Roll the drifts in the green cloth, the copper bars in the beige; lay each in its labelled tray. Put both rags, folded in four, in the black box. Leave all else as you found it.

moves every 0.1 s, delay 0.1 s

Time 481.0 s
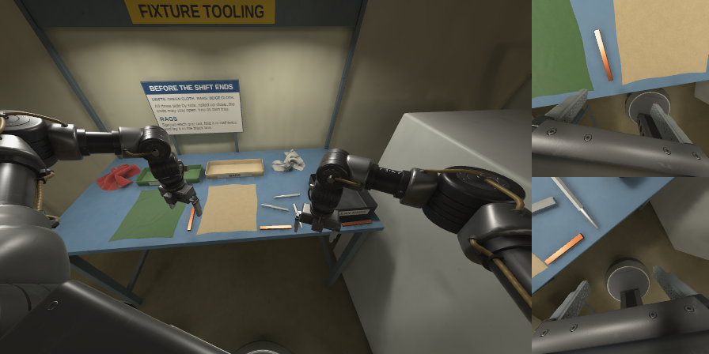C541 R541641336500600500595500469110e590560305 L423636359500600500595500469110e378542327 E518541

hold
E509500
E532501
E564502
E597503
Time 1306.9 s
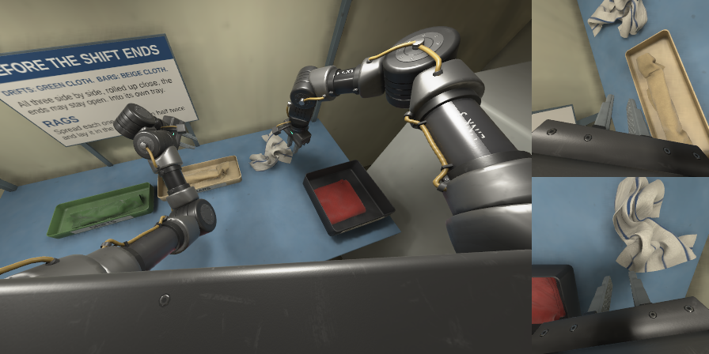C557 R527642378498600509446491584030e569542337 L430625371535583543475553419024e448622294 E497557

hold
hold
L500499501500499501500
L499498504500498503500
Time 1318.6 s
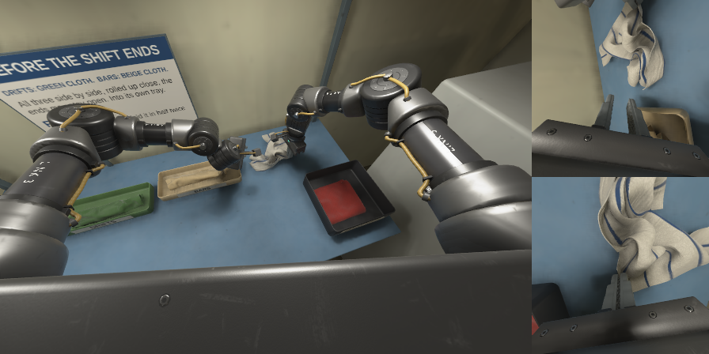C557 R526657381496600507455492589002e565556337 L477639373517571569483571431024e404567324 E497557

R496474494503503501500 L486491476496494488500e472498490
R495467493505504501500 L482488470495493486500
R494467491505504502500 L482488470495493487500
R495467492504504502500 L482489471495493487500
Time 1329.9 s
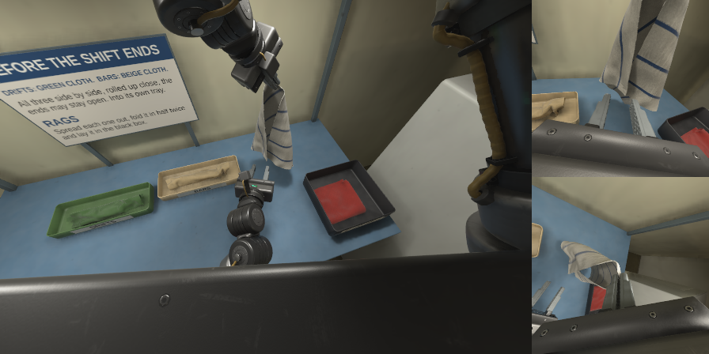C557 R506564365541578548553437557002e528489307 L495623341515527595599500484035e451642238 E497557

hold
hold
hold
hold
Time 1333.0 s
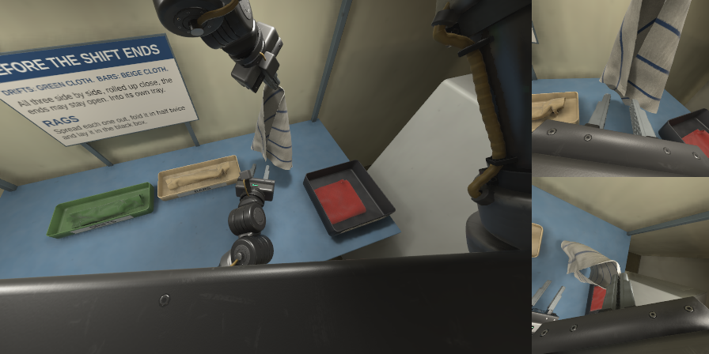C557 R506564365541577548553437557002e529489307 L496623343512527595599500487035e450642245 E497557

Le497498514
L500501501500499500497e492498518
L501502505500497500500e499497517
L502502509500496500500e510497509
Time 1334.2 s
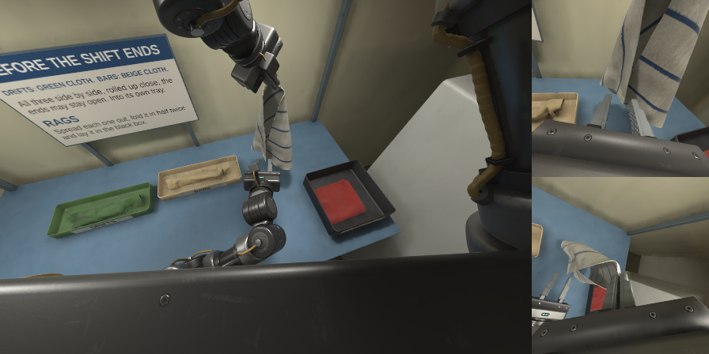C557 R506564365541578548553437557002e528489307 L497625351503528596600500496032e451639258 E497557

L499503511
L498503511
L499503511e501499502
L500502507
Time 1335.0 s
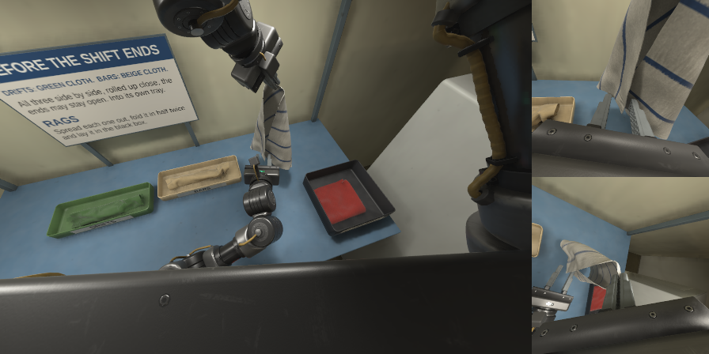C557 R506564365541577548553437557002e528489308 L497627356503528596600500496028e451638261 E497557

hold
hold
L501500500500500500494
hold
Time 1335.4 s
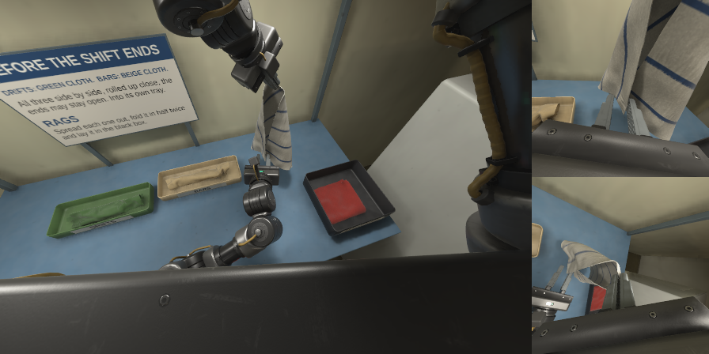C557 R506564365541578548553437557002e528489307 L497627356503528596600500496018e451638260 E497557

hold
L500500500500500500494
hold
L500500499500500500496
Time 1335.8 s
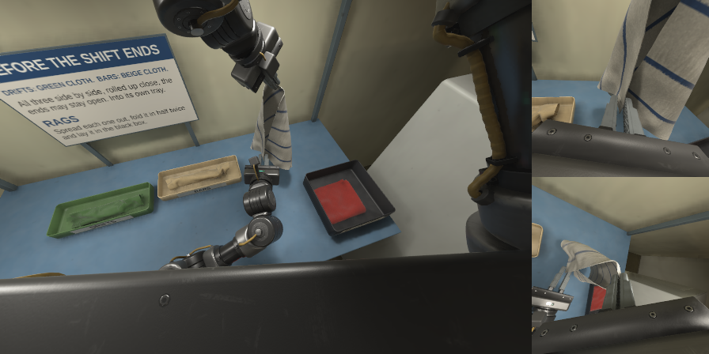C557 R506564365541578548553437557002e528489307 L497627356503528596600500496012e451638261 E497557

hold
hold
L500501500500500500495
hold
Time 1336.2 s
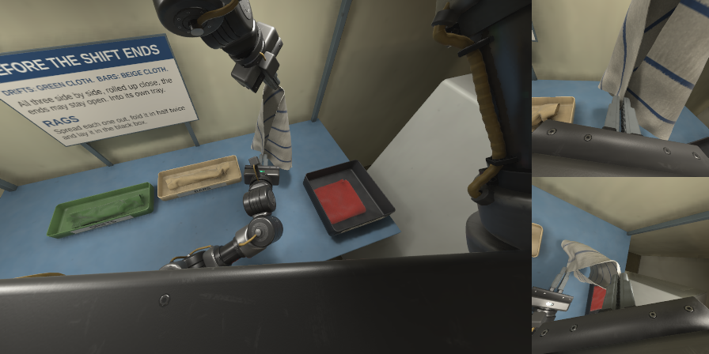C557 R506564365541578548553437557002e528489307 L497627356503528596600500496002e451638260 E497557

hold
hold
hold
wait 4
R500500499499500500500 L499500499
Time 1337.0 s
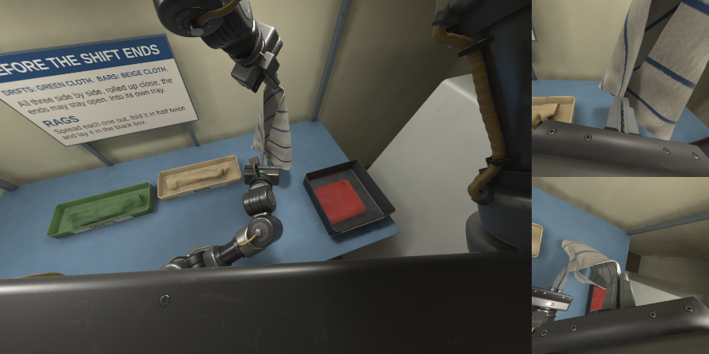C557 R506564365541578548553437557002e528489307 L497627356503528596600500496002e451638260 E497557

R502501498499498500500e502496498 L493497496500506500500
R504502498498496500500e507492497 L486495491499512500500
R504503497498495500500e510491497 L481493488499515500500
R504503496497495501500e511491497 L481493488500516500500
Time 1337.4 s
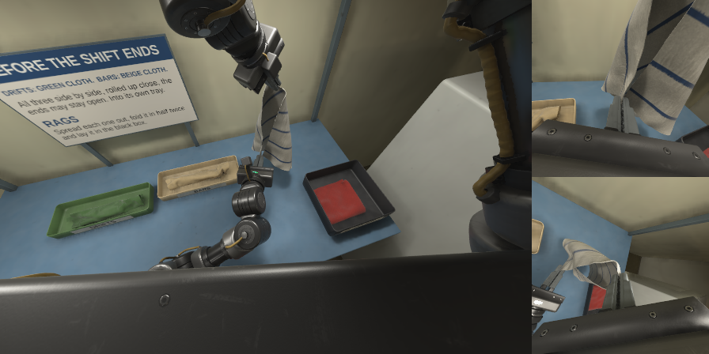C557 R507565364539579548550438561002e530487307 L492625353516529594599500483002e436640261 E497557

R505503496497495501500e511491497 L482493488500516500500
R505502497497495501500e510492497 L483493488499516500500
R505502497497495501500e509492497 L483492488499516500500
R505503496498495500500e509493497 L483493488499516500500
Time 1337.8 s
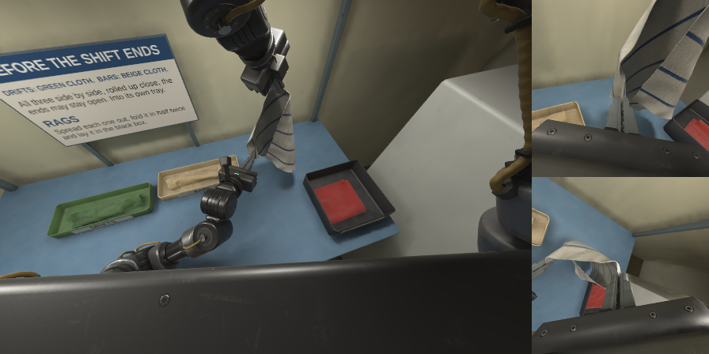C557 R509566363534581547546442567002e535484305 L485622348537529588592500461002e405634266 E497557

R505503496498495500500e511494498 L482493487499516500500
R505503496497494501500 L483494486499516501500
R506504495496493502500 L486491489497516503500
R507505493495492503500 L488489494494517506500
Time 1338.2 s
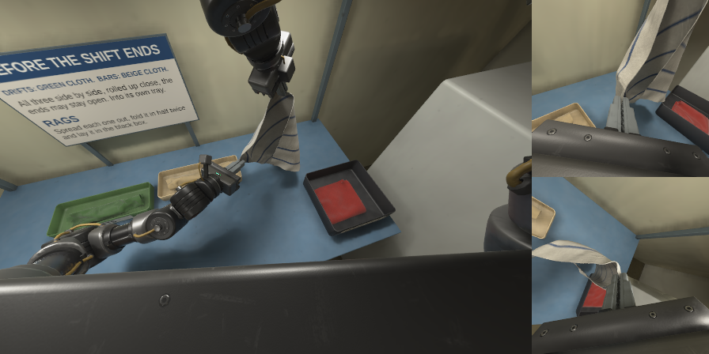C557 R511567361529583547540445573002e541481305 L478618343555532578582501442002e376612275 E497557

R508505493495491503500 L488489496493517508500
R508505493495491503500 L486489496493516508500
R506505492495491503500 L486488496493516508500
R505505491495492503500e526502507 L486488496492516508500
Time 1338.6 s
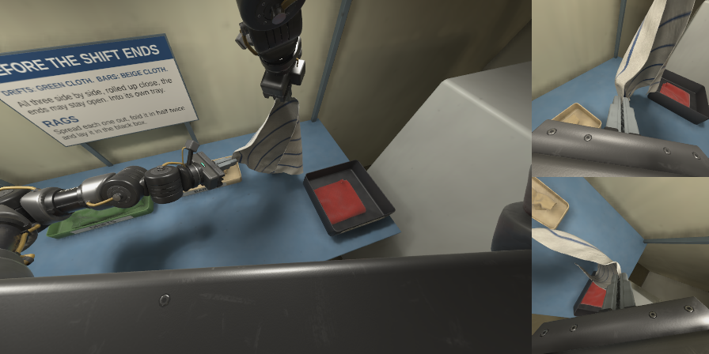C557 R514569358519588544532452582002e551480307 L472613341566544560566503425002e362583286 E497557

R506505491495492503500 L486488496492516508500
R507505492495491503500 L486488496493516508500
R507505493495491503500 L487487496493516508500
R507505492495492503500 L487487496494516508500
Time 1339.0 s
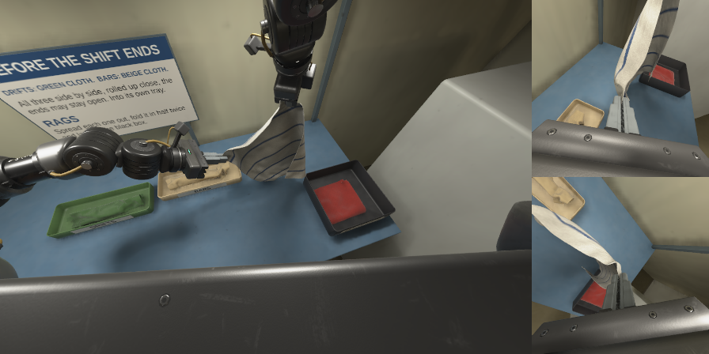C557 R517571354510591540523459588002e562481309 L466608339572558539547501412002e358567289 E497557

R505506491494492504500 L489485496495513509500
R504506490492492505500 L492484497496510511500
R503506490491492506500 L494484498496509513500
R504507491492492506500 L495485498497509514500
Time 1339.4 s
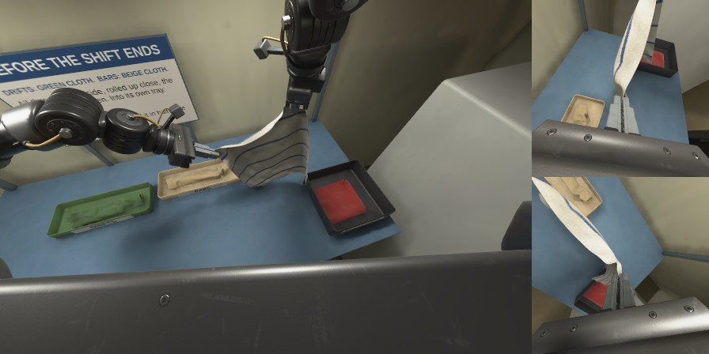C557 R518574350499595530515470594002e573483311 L462601338567570523532501405002e360555294 E497557

R504507491492493506500 L495485498497509513500
R503506489492493506500 L494484498497509513500e515466517
R503506490492492506500 L493484498497508513500e516468516
R503506490492492505500 L492484498497508513500e518470515
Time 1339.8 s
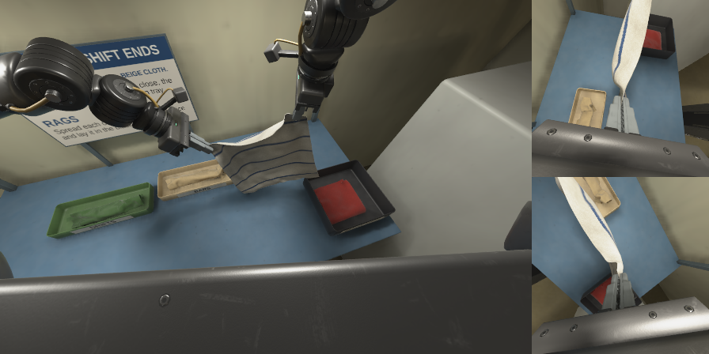C557 R520576346488598519506482598002e583487313 L459594337555583513519502402002e366542301 E497557

R503506491493494505500 L494483498498507513500e520470514
R501506492495496505500 L496483499499505514500e523463513
R501506492496496504500 L497483500499504515500e524458511
R501506492496496504500 L497483500499504514500e526455507
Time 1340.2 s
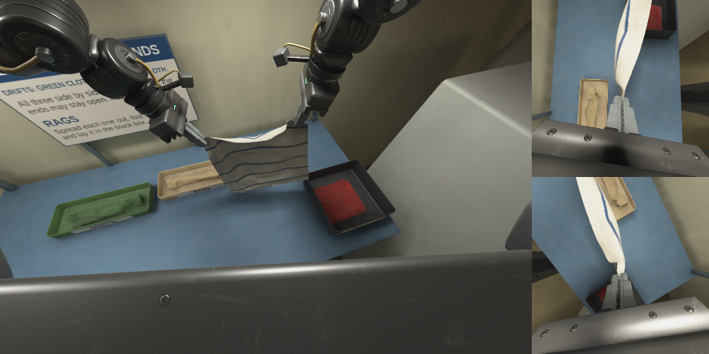C557 R520579343481598509500490600002e590491314 L457587336538592507511503401002e375527306 E497557

R501506492496496504500 L496483500499504514500e527456504
R501506493496496504500 L495484500500503514500e526460502
R500504495497497503500 L497490500500502509500e517476501
hold
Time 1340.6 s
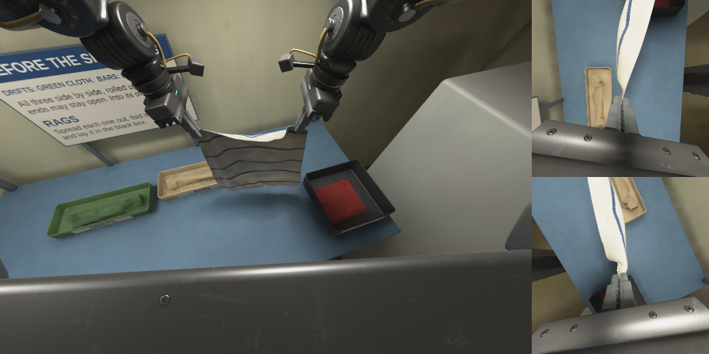C557 R520581340475597503495495600002e594495315 L455580336521598505506504400002e384511308 E497557

hold
hold
L499500500
hold
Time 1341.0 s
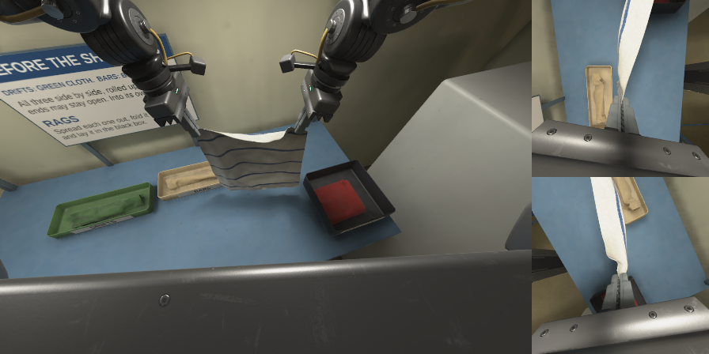C557 R521581340475597503495496600002e595495315 L455581336521598504506503400002e385511308 E497557

hold
R501500500
hold
hold
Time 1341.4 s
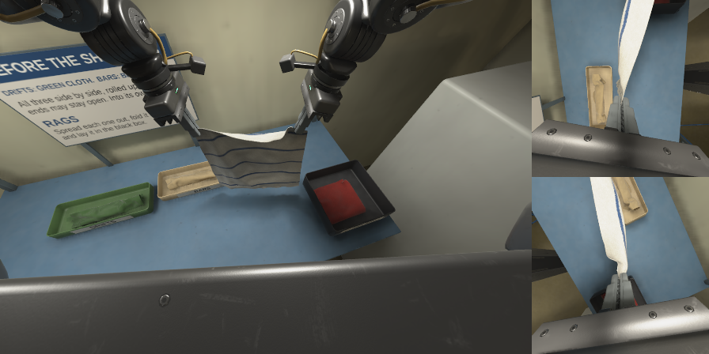C557 R521581340475597503495496600002e594495315 L455580337520598504506503400002e385511308 E497557

hold
hold
hold
hold
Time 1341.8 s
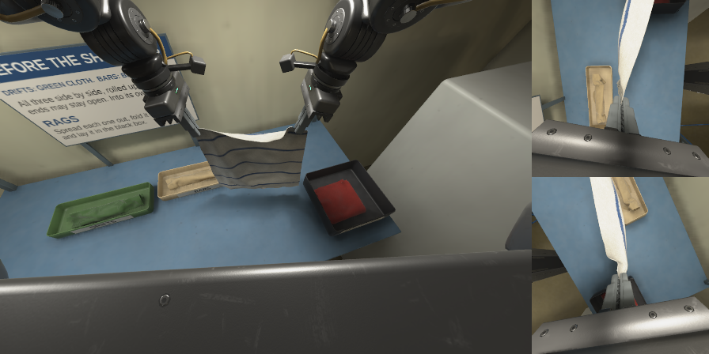C557 R521581340475597503495496600002e594495315 L455580337521598504506503400002e385511308 E497557

hold
hold
hold
hold
hold
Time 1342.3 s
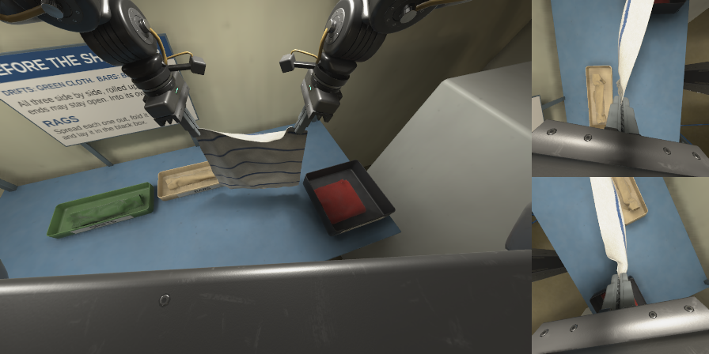C557 R521581340475597503495496600002e594495315 L455580337521598504506503400002e385511308 E497557

hold
hold
B493500502
B482500505
B469500508
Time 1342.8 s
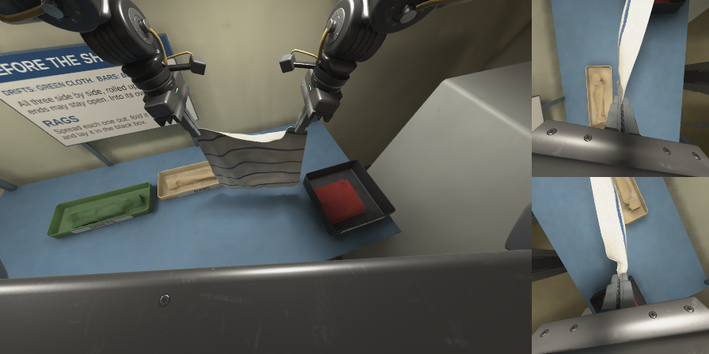C557 R521581340475597502495496600002e594495312 L455581336521598504506503400002e385511304 E497557

B457500511
B448499514
B442499516
B437499515
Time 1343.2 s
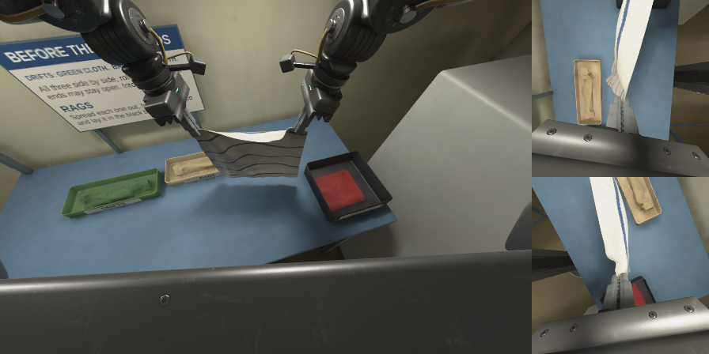C557 R521581340475597503495496600002e594495312 L455580337521598504506503400002e385511304 E497557

B436499514
B439499515
B443499514
B451499512
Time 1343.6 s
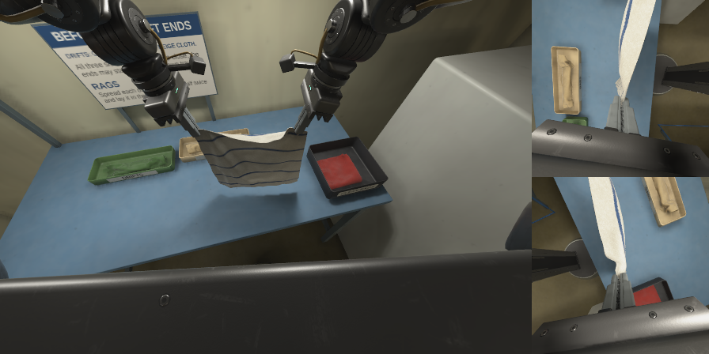C557 R521581340475597503495496600002e594495313 L455580337521598505506503400002e385511305 E497557

B460500510
B471500506
B484500504
hold
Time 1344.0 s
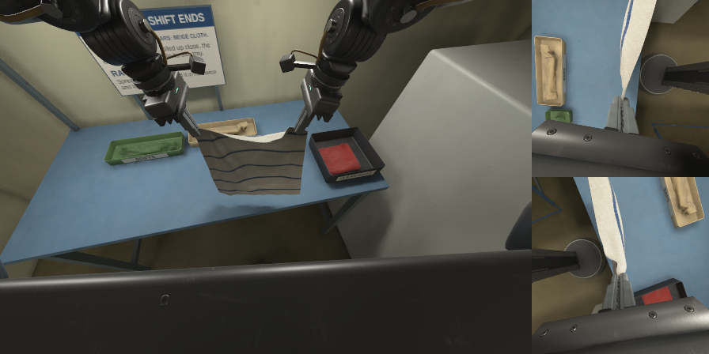C557 R521580340475597503495495600002e594495316 L455580337521598505506504400002e385511309 E497557

hold
hold
hold
hold
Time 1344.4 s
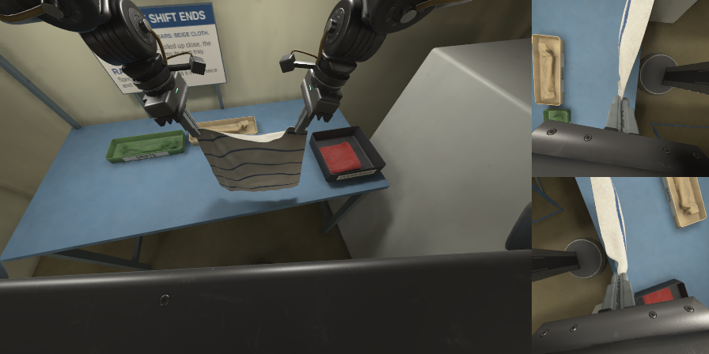C557 R521581340475597503495496600002e594495314 L455581336521598504506503400002e385511307 E497557

hold
hold
L500501501
hold
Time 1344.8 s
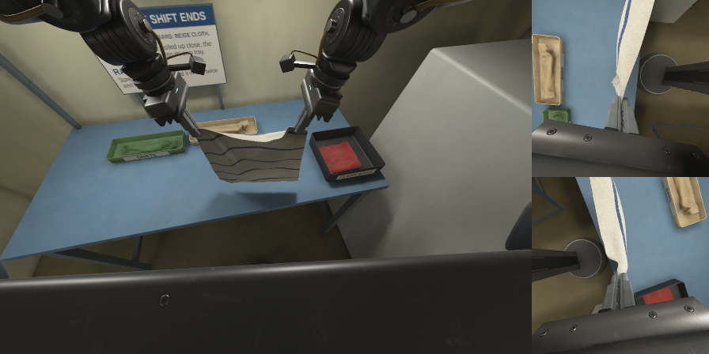C557 R521581340475597503495496600002e594495315 L455580337521598505506503400002e385511308 E497557

hold
hold
hold
hold
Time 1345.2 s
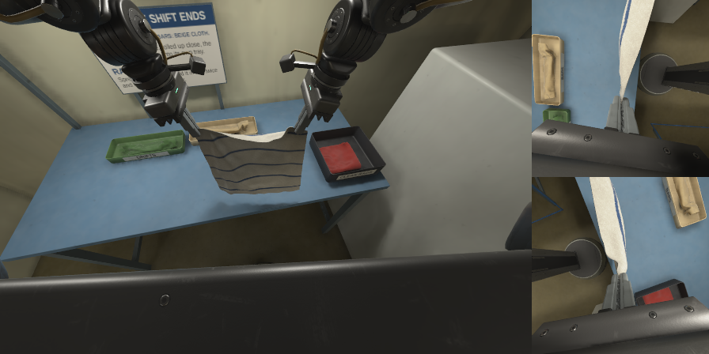C557 R521581340475597503495496600002e594495315 L455580336521598504506503400002e385511308 E497557

hold
hold
R500503491497498499500 L499503487497498500500e497493494
R500505481495496498500 L498505473495497500500e494492491
